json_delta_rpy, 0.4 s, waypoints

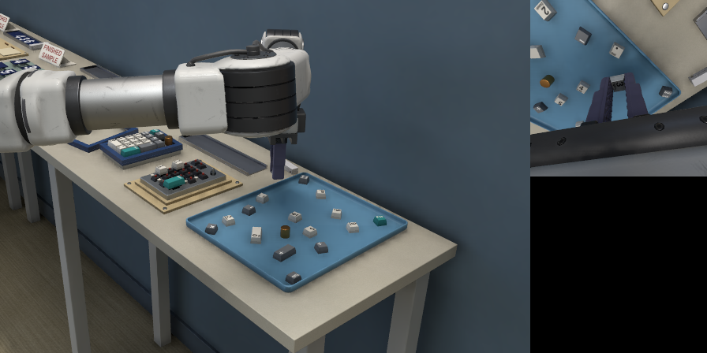R 762 126 70, 0 -1 -100, 35 94 0, 17. Base. Camera 225 -798 593, 43 78 -45, 88 -47 3

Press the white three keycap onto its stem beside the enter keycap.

{"arm": {"position": {"x": -86.9, "y": 65.0, "z": 3.3}, "rotation": {"roll": 0.2, "pitch": 0.2, "yaw": -31.0}, "grip": 0.12}, "base": {"forward": -0.1, "left": 0.0, "turn_left": 0.0}}
